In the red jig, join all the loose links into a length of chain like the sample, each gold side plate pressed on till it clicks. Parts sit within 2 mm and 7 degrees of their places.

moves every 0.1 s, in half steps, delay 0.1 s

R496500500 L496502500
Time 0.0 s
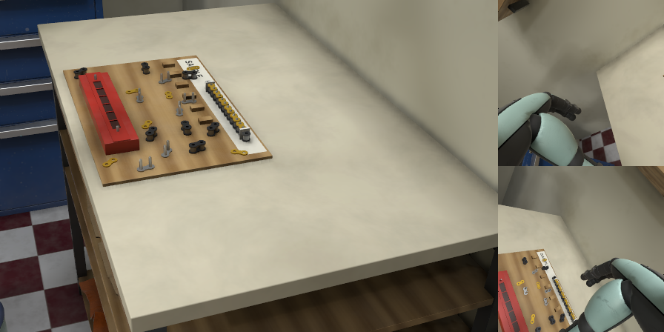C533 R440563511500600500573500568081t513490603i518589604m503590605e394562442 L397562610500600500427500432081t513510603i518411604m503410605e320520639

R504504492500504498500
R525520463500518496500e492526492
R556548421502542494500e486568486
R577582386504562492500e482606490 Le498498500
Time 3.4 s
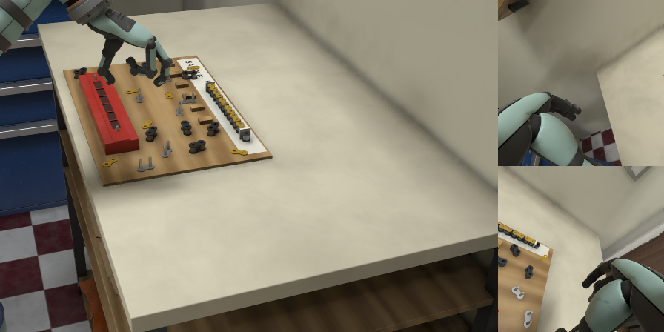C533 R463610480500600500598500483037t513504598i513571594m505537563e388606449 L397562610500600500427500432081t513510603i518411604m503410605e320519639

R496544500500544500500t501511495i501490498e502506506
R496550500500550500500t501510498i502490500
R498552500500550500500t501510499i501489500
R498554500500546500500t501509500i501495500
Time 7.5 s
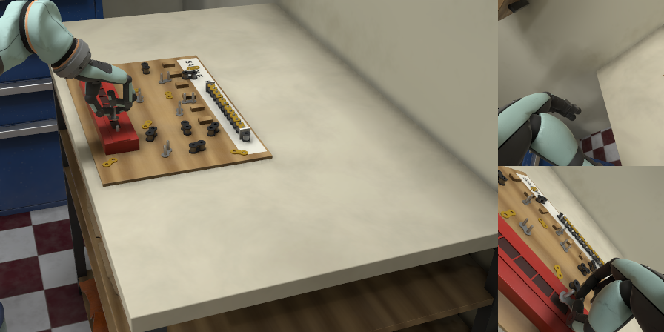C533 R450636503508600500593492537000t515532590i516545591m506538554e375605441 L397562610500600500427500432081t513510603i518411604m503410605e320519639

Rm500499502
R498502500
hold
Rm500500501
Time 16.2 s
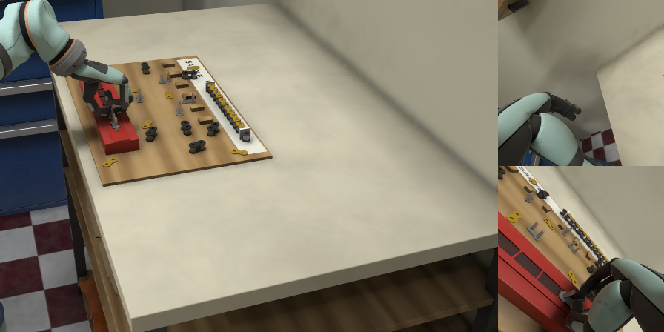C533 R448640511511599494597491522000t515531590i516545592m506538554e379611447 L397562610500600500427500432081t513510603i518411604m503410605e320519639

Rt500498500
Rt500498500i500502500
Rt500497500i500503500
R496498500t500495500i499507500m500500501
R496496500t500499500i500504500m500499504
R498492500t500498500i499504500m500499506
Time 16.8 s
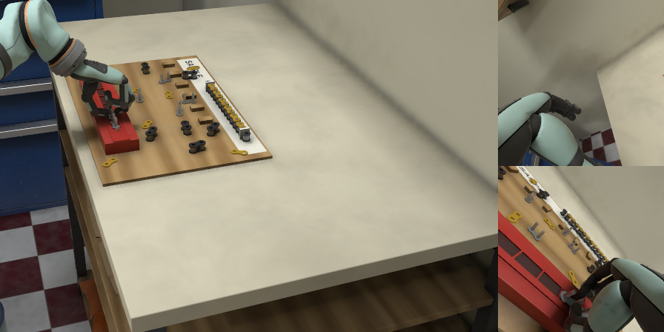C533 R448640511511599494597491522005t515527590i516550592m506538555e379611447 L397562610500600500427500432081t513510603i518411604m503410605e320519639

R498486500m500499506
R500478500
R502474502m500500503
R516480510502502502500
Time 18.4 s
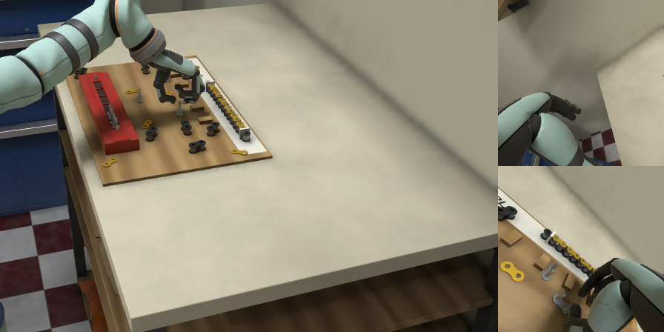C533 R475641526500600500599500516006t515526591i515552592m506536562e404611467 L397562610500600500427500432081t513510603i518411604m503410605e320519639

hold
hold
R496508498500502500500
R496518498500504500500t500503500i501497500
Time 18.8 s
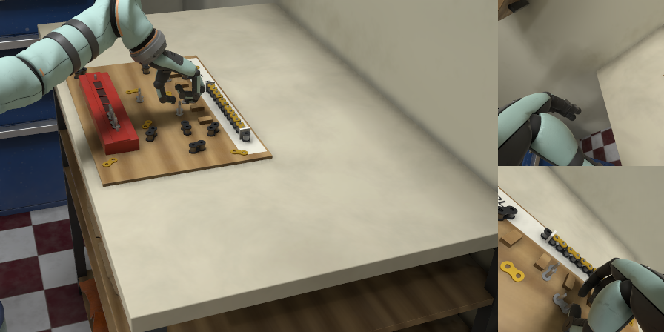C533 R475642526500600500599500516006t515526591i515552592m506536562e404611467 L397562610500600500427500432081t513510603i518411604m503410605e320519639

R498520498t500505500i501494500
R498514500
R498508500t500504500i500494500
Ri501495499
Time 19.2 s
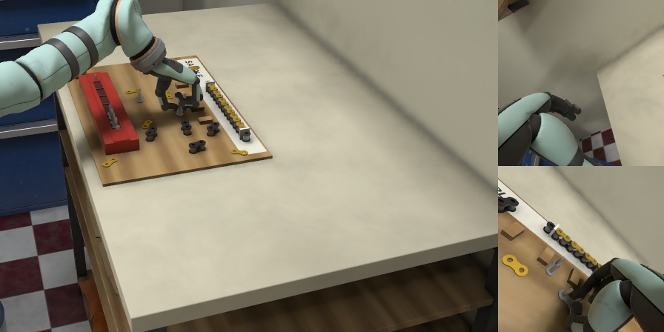C533 R475645526500600500599500514000t515530591i516547592m506536562e403613467 L397562610500600500427500432081t513510603i518411604m503410605e320519639

Rt499500500
Rt500500499i500498498m500500499
Rt500502498i500497498m500500497
Rt501503498
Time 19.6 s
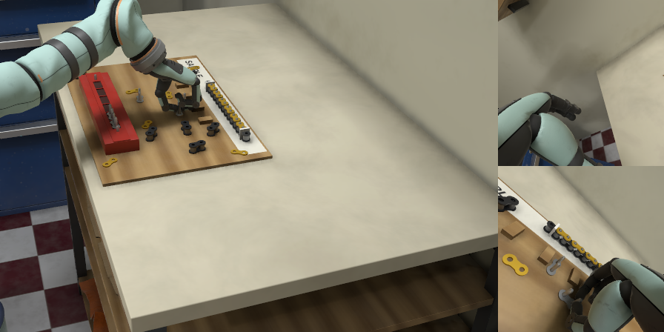C533 R475645526500600500599500514000t514530591i516545592m506536562e403613467 L397562610500600500427500432081t513510603i518411604m503410605e320519639

Rt501504498i501496499m500500497
R494494500m500500497
R490486498
R474474495500498498500t500504499m500500497
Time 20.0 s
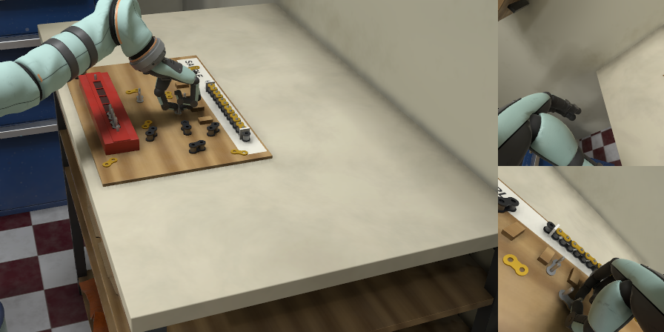C533 R475645526500600500599500514000t515530590i516544592m506537558e403613467 L397562610500600500427500432081t513510603i518411604m503410605e320519639

R452466489500494496500
R424470480500490494500
R403478474500488494500m500501498
R401488474498488494500
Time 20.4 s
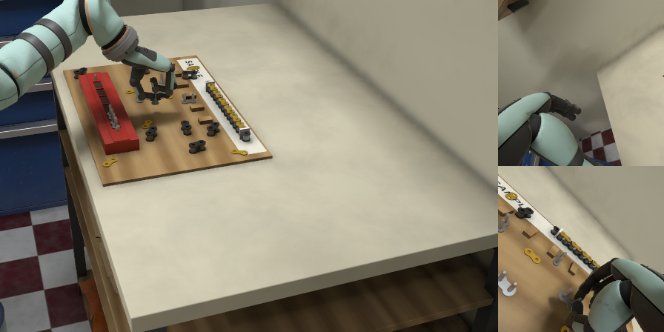C533 R462638523504600500598496520000t515531590i517544592m506537556e398610459 L397562610500600500427500432081t513510603i518411604m503410605e320519639

R413496478498490494500e437504455
R438502483500492498500
R462504491500496500500
R482504496
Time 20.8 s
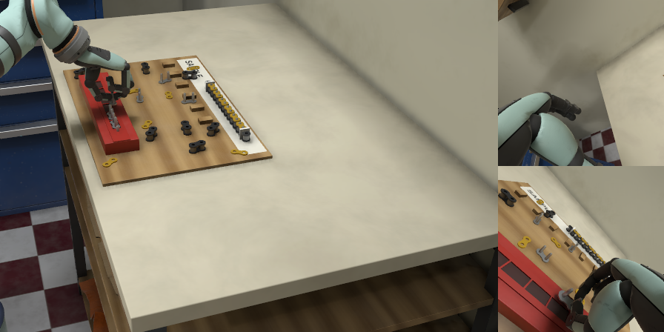C533 R447637518508600500596493526000t515531590i517544592m506538554e384611449 L397562610500600500427500432081t513510603i518411604m503410605e320520639

R492506498
hold
R498502500
hold
hold
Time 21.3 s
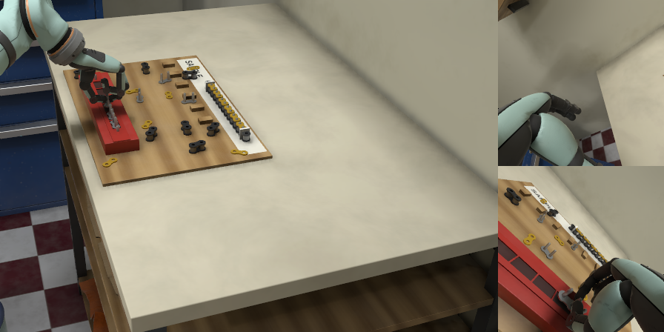C533 R445638518507600500596493527000t515531590i517544592m506538554e383611448 L397562610500600500427500432081t513510603i518411604m503410605e320519639

R498504498500484498500
R500508498500472496500
R500506498500480496500
R498502500
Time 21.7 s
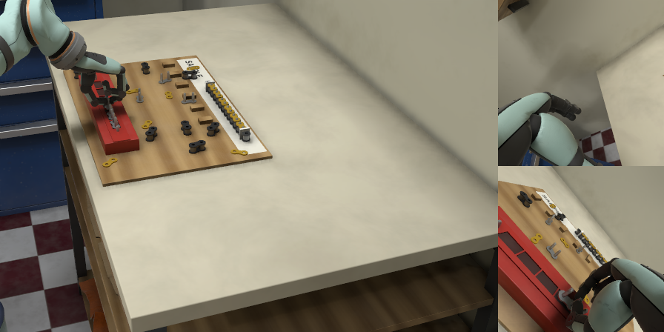C533 R446639518509600501592491538000t515531590i517544592m506538554e381609447 L397562610500600500427500432081t513510603i518411604m503410605e320519639

hold
Rt502504498i500496497
hold
hold
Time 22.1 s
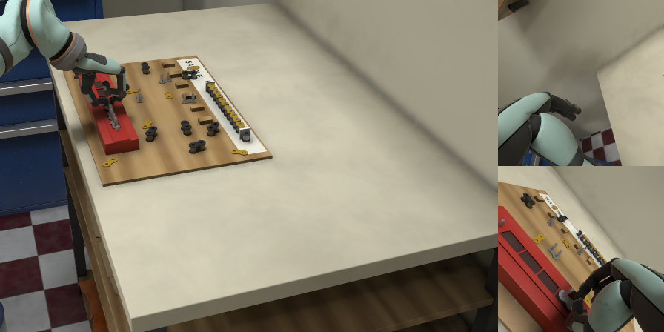C533 R446639518509600501591491539000t515531590i516544592m506538554e380609446 L397562610500600500427500432081t513510603i518411604m503410605e320519639

R498504500498498498500
R498506500
R496506500
R496506500
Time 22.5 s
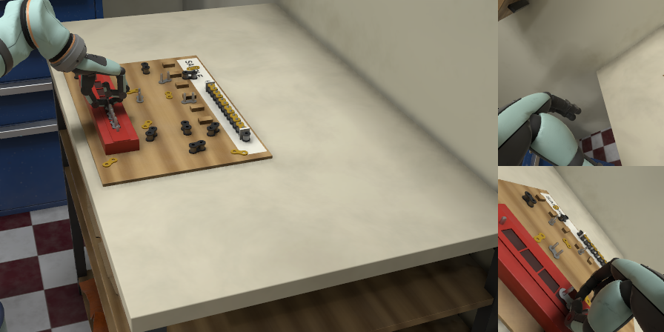C533 R446640518510599500591491540000t516531590i516544592m506538554e380609446 L397562610500600500427500432081t513510603i518411604m503410605e320519639

R496504502500498500500
hold
R498502500
hold
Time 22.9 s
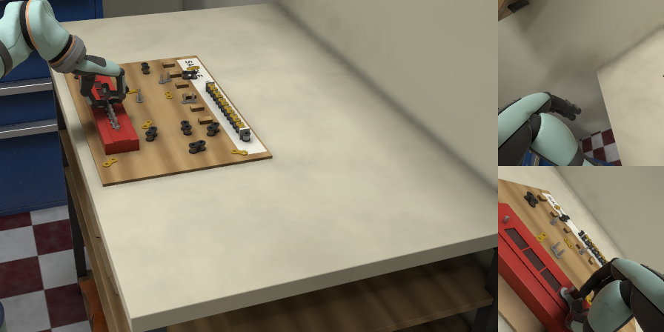C533 R445640518510599500591491541000t516531590i516544591m506538554e380610446 L397562610500600500427500432081t513510603i518411604m503410605e320519639

R498502500500498500500
R498500500500486498500
R498500500500476498500
R498502500500484500500
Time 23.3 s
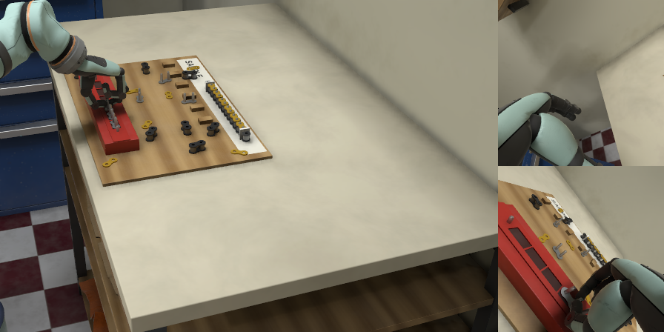C533 R445640518511599501587490547000t516531590i516544591m506538554e380608445 L397562610500600500427500432081t513510603i518411604m503410605e320519639

R496504500
R498504500500498500500t500503499
R498504500
hold
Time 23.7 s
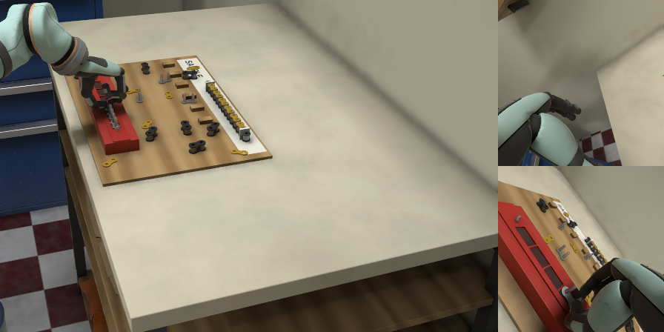C533 R446640518510599502585490552000t516531590i516544591m506538554e380607444 L397562610500600500427500432081t513510603i518411604m503410605e320519639

hold
R498502500500488500500
R498500500500478500500
R498502498498484500500
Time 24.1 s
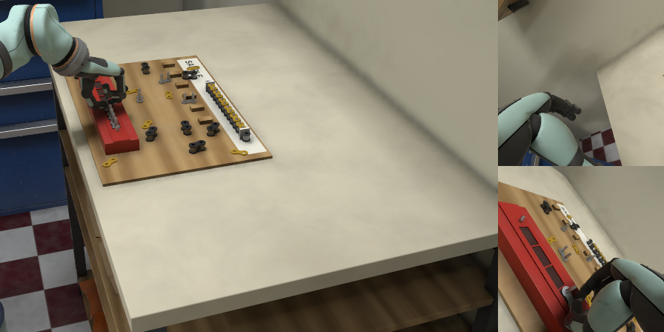C533 R445640518510599502581490557000t516530590i516544591m506538554e380606444 L397562610500600500427500432081t513510603i518411604m503410605e320519639

hold
R496504500500498500500
hold
hold
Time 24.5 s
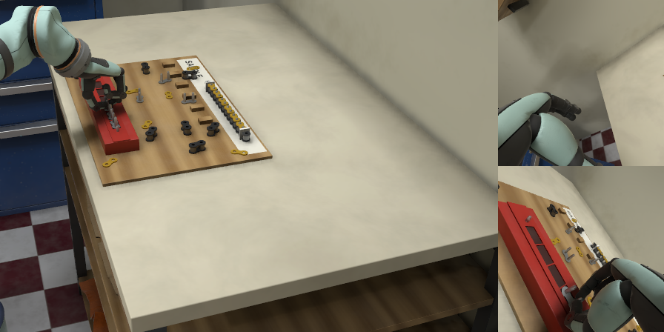C533 R445640518510599502578491562000t516531590i516544591m506538554e380604443 L397562610500600500427500432081t513510603i518411604m503410605e320519639

Ri501497499
R498504500t500501500i500499500
Rt500499500i500501500
Rt500498500
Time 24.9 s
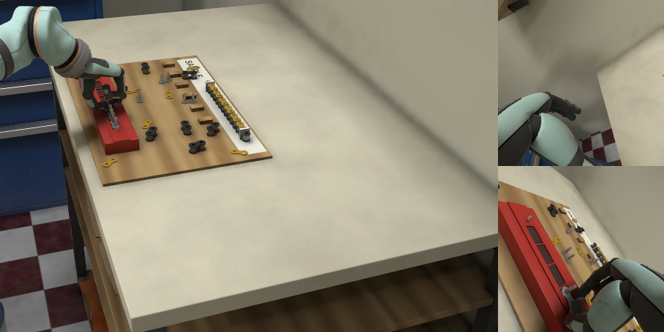C533 R445640518510600502578491562000t516531590i516545592m506538554e380604443 L397562610500600500427500432081t513510603i518411604m503410605e320519639

Rt500497500i500502499
Rt500497500i500502500
R498498500t500496500i499504500
R498494500t500499500i499502500
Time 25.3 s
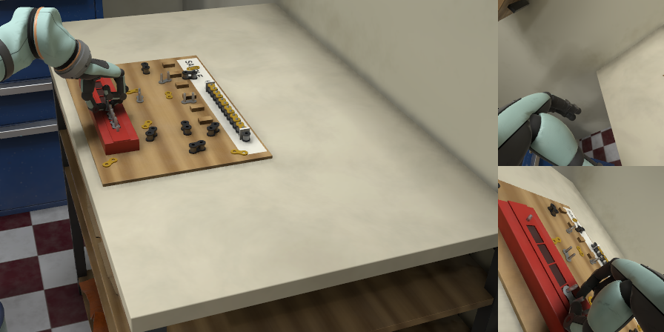C533 R445641518510600502578491562002t516528590i516547591m506538554e380604443 L397562610500600500427500432081t513510603i518411604m503410605e320519639

R496488500t499498500i499505500m500499504
R498482500t499500500m500499506
R500476502500498500500m500499506
R506474506500492500500m499500504
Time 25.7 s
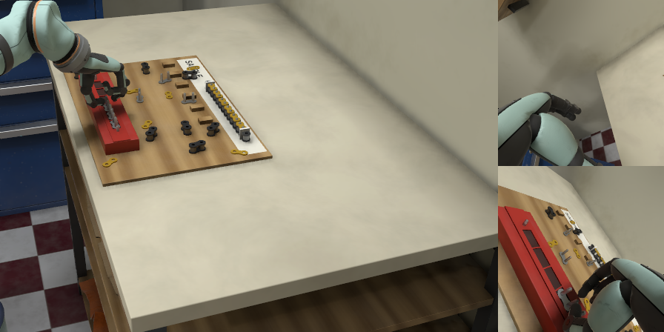C533 R445637518510600503578491562006t515526590i515552592m506536558e381602442 L397562610500600500427500432081t513510603i518411604m503410605e320519639

R526482519498474502500m499500503
R551494533498456504500e569464522
R577502548496436506500e595470550
R597502558496420506500e614486585
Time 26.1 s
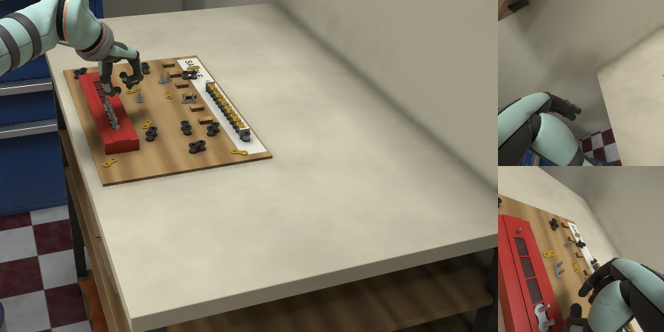C533 R454635523506600503560494579006t515526590i515553592m505536562e390596444 L397562610500600500427500432081t513510603i518411604m503410605e320519639

R605506562496416506500e615510617
R599512562496420504500e605522644
R575520552496436500500
R549522539498454498500
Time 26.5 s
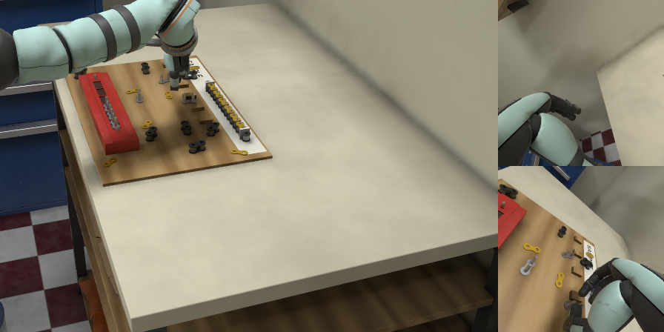C533 R476637536500600501505499600006t515526590i515553592m505536562e414597469 L398562610500600500427500432081t513510603i518411604m503410605e320519639

R523520521498474498500
R504514508498490498500
R498510502
R498504500
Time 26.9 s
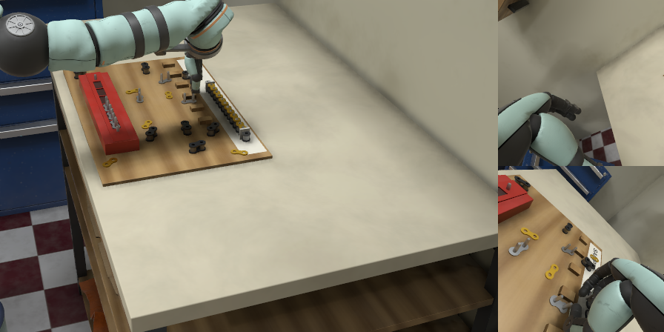C533 R481641540500600500488500599006t515526590i515553592m505536562e421598484 L397562610500600500427500432081t513510603i518411604m503410605e320519639

hold
hold
R496510500
R496518500t500502501i501497500
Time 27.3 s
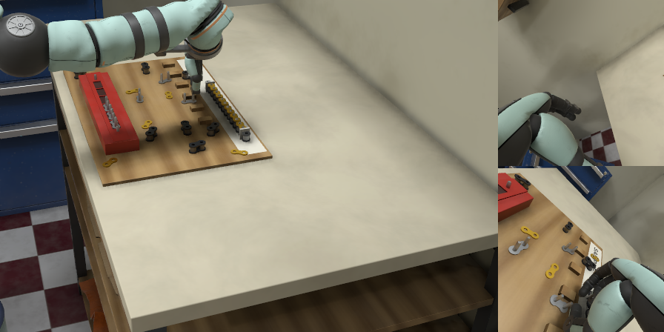C533 R481641540501600500488500599006t515526590i515553592m505536562e421598485 L397562610500600500427500432081t513510603i518411604m503410605e320519639

R498518500t500504501i501495500
R498514500
R498508500t500504500i500495500
Rt500503500i500495500
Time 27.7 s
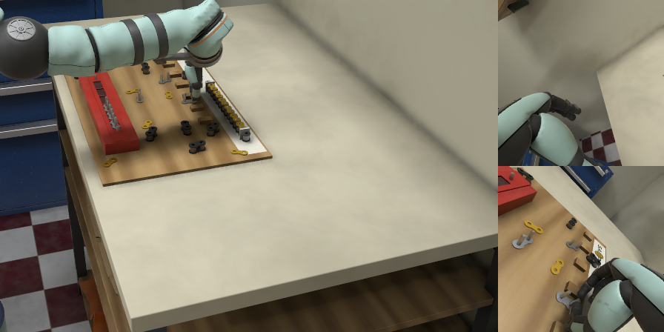C533 R481645540500600500488500599000t515530591i516549592m505536562e421600485 L397562610500600500427500432081t513510603i518411604m503410605e320519639

Rt500503500i501495500
R496500500t500499499i500499499
Rt500501498i500498498
Rt500503497i500497497m500500497
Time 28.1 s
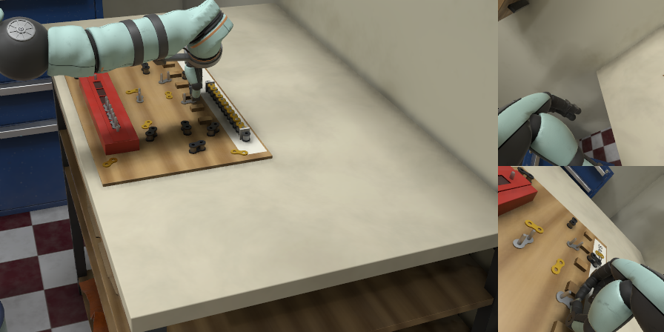C533 R481645540501600500488500599000t515531591i516546592m505536562e421600486 L397562610500600500427500432081t513510603i518411604m503410605e320519639

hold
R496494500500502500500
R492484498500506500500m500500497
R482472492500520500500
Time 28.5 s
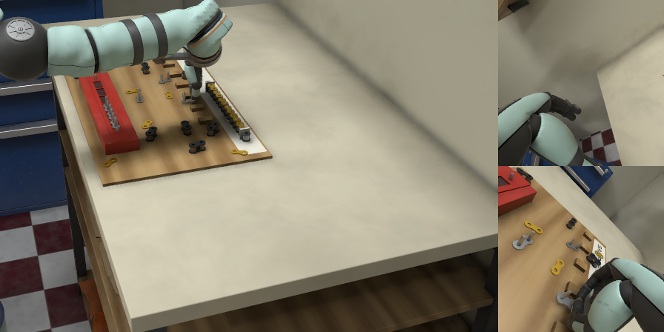C533 R480644540500600500490500599000t515531589i516545591m505536559e421600485 L397562610500600500427500432081t513510603i518411604m503410605e320519639

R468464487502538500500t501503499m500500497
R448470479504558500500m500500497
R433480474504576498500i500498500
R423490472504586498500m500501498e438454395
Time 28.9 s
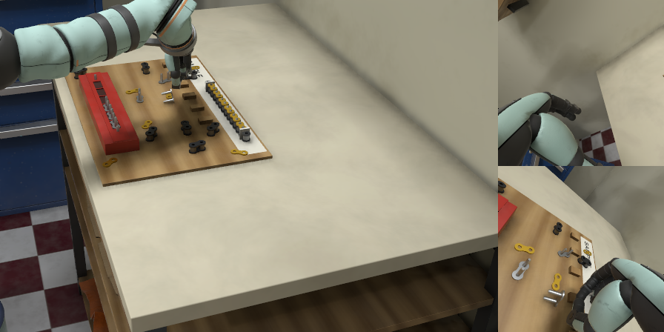C533 R472637536501600500525499597000t515533589i516544590m505536556e415597469 L397562610500600500427500432081t513510603i518411604m503410605e320519639

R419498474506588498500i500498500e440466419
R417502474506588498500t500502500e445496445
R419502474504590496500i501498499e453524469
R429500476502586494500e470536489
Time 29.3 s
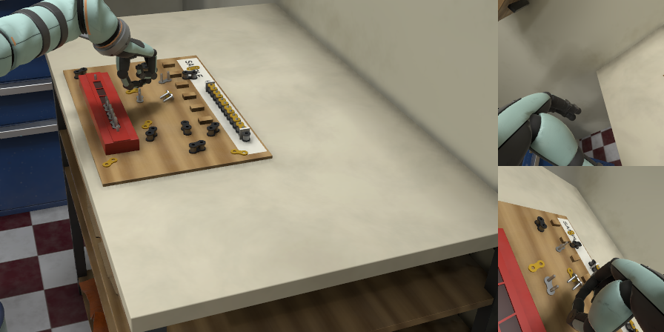C533 R455637530504600502580495560000t515533589i516543591m505537554e401590451 L397562610500600500427500432081t513510603i518411604m503410605e320519639

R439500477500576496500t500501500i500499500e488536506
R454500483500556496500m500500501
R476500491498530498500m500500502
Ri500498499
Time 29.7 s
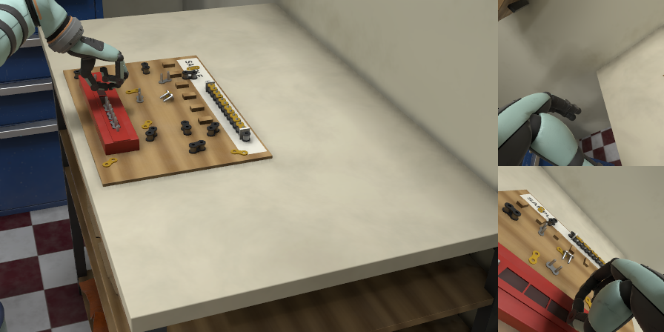C533 R443636526509600500598491515000t515533590i516543591m505537555e396598450 L397562610500600500427500432081t513510603i518411604m503410605e320519639

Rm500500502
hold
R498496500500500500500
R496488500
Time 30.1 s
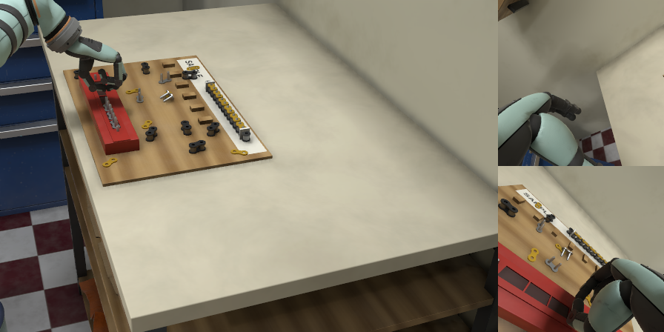C533 R443636526508600499599492513000t515533590i516543591m505537556e397599450 L397562610500600500427500432081t513510603i518411604m503410605e320519639

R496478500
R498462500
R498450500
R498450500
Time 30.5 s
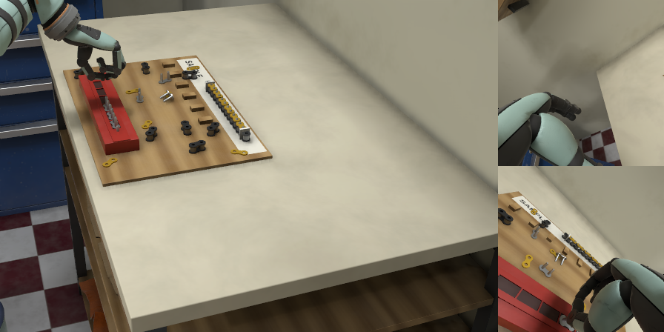C533 R443630526508600500599492513000t515533590i516543591m505537557e398596450 L397562610500600500427500432081t513510603i518411604m503410605e320519639

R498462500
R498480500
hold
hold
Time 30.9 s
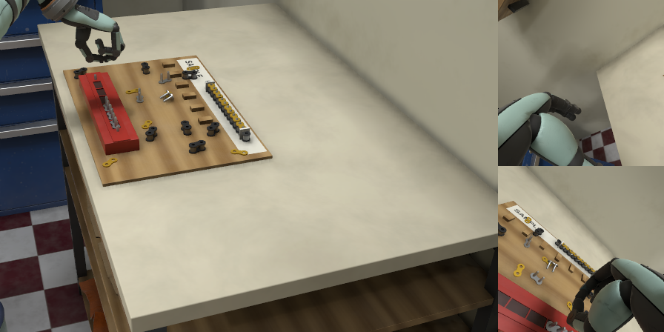C533 R443623526508600499599492513000t515533590i516543591m505537557e400590450 L397562610500600500427500432081t513510603i518411604m503410605e320519639

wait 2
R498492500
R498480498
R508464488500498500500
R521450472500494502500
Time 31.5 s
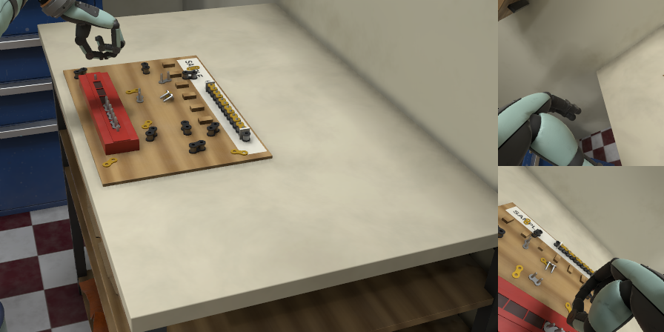C533 R443621525508600500599492513000t515533590i516543591m505537557e401589450 L397562610500600500427500432081t513510603i518411604m503410605e320519639

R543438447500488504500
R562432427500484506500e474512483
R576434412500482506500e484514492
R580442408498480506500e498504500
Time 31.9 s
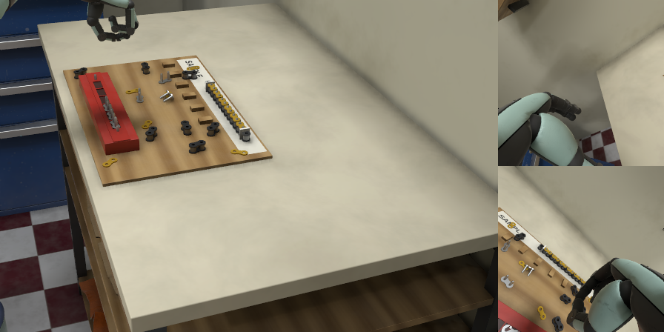C533 R453607515505600501598495521000t515533590i516543591m505537557e396589446 L397562610500600500427500432081t513510603i518411604m503410605e320519639

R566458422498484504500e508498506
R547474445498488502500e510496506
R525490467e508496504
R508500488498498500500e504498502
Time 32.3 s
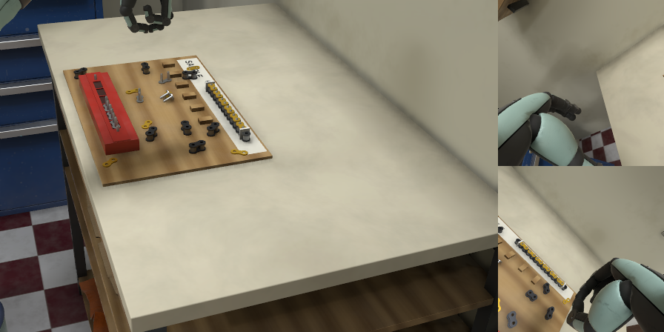C533 R467597498500600501594499534000t515533590i516543591m505537557e397589447 L397562610500600500427500432081t513510603i518411604m503410605e320519639

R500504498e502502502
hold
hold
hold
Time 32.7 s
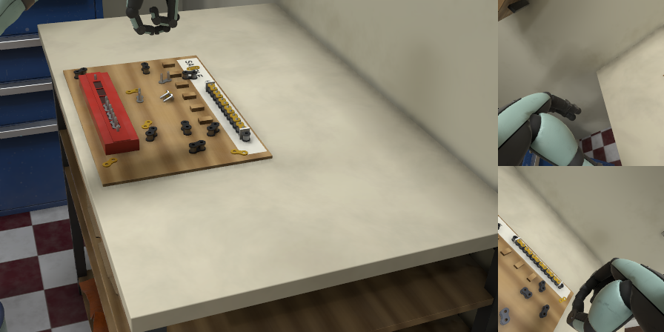C533 R469598496500600500594500535000t515533590i516543591m505537557e397589447 L397562610500600500427500432081t513510603i518411604m503410605e320519639

R494508508500504500500i500499499m500500501
R490518520500506500500t500498500i500503500m500499503
R485534540500512500500t500494501i499508501m500500504
R479552558500518500500t500493501i499509500m500500505
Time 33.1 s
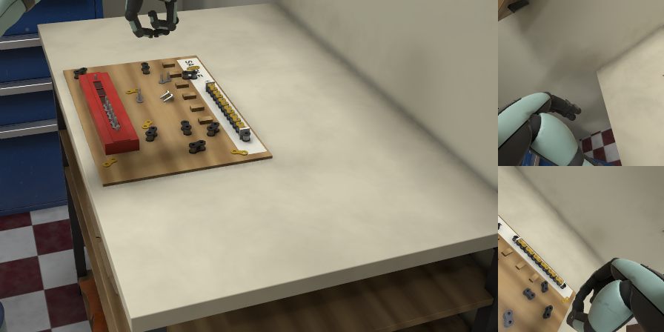C533 R468601499500600500595500531000t515533590i516545591m505536558e397589447 L397562610500600500427500432081t513510603i518411604m503410605e320519639

R474566575500522498500i499507500m500500503e516504516
R470576589500526498500m500500502e529500523
R468582595502528500500e543496537
R468584593502526500500e549508551
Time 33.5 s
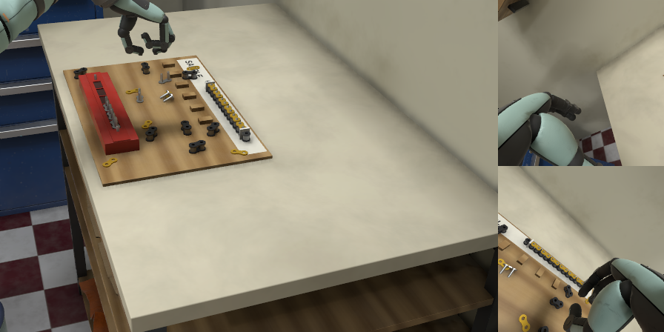C533 R463616517500600499599500513006t515527591i515553591m505536562e401589450 L397562610500600500427500432081t513510603i518411604m503410605e320519639

R470582585502524500500e545532561
R474580575502522500500e533554565
R481570556502516500500
R485558538502510500500
